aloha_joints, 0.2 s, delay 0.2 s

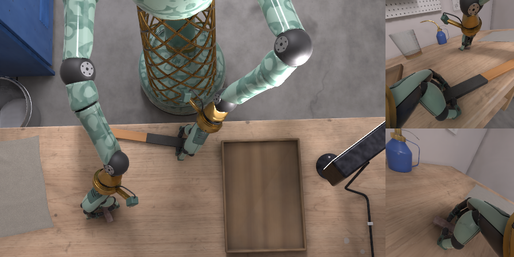R joints 95 7 43 43 81 54 -53, 605 -191 4, 37 15 -92, 37 -93 0, 9, tips 14 19 90, 17 44 91, 5 37 56. L joints 113 16 34 106 1 20 -11, 431 -1 -1, -9 -51 -86, -99 17 1, 12, tips 14 -22 91, 14 -55 92, 6 -38 52. Torso joints 681. Camera 566 38 1087, -16 0 -99, 3 100 0
[1.967, 0.283, 0.588, 1.852, 0.013, 0.349, -0.187, 0.15, 0.014, -0.022, 0.091, 0.014, -0.055, 0.092, 0.006, -0.038, 0.052, 1.651, 0.115, 0.746, 0.743, 1.421, 0.950, -0.917, 0.11, 0.014, 0.019, 0.090, 0.017, 0.044, 0.091, 0.005, 0.037, 0.056, 0.681]

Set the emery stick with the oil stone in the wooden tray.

[1.966, 0.284, 0.589, 1.856, 0.013, 0.353, -0.187, 0.00, 0.014, -0.026, 0.089, 0.015, -0.049, 0.089, 0.006, -0.038, 0.052, 1.815, 0.203, 0.726, 1.038, 1.366, 0.951, -0.832, 0.08, 0.014, 0.020, 0.090, 0.016, 0.042, 0.090, 0.005, 0.037, 0.057, 0.681]
